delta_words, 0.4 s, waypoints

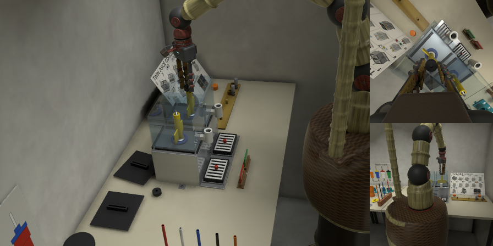R -73 866 1470, 0 100 -1, 51 -1 -86, 34. Base. Camera 1164, -6 58 81, 100 10 0

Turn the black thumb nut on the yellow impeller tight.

R left 1 away 1 cw 39 close 7 B500500500
